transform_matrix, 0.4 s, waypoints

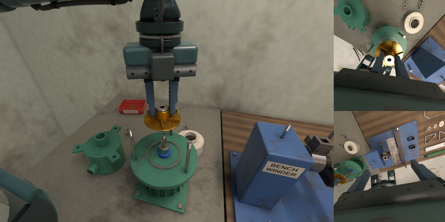R 422 -201 381, 0 0 -100, 0 -100 0, 110. L 340 130 256, 1 0 -100, 46 -89 1, 29. Base. Head 21 34. Camera 112 32 418, 77 30 -57, 36 -93 0
right matrix: 1.000 -0.001 -0.001 0.422 -0.001 -1.000 0.000 -0.201 -0.001 0.000 -1.000 0.381; gripper: 0.110
left matrix: 0.887 0.462 0.011 0.340 0.462 -0.887 -0.001 0.130 0.009 0.006 -1.000 0.256; gripper: 0.029
base: 0.000 0.000 0.000
head: 0.369 0.601

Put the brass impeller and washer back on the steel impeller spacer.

right matrix: 1.000 -0.001 0.000 0.422 -0.001 -1.000 0.000 -0.201 0.000 0.000 -1.000 0.381
left matrix: 0.887 0.462 0.007 0.332 0.462 -0.887 -0.007 0.124 0.003 0.010 -1.000 0.227; gripper: 0.000
